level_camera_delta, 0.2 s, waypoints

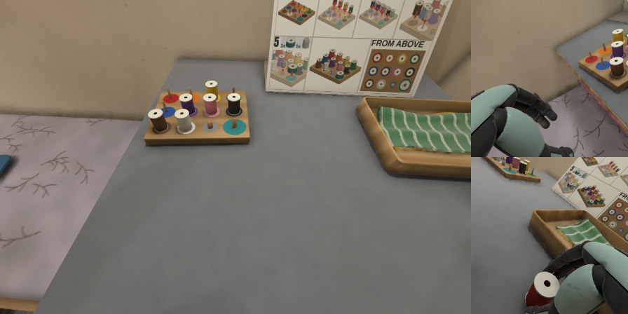R 458 283 109, -34 93 -16, -44 0 90, 41, tips 13 12 105, 18 66 105, 4 66 105. L -366 173 175, 32 95 0, 3 -1 -100, 36, tips 13 -15 104, 18 -64 105, 3 -64 105. Base. Head 0 28. Camera 314, 0 80 60, 100 0 0

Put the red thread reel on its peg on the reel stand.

R500498501500500500491t500505500i500495500m500495500 L500500500500500500501t500499500m500499500 B500500500
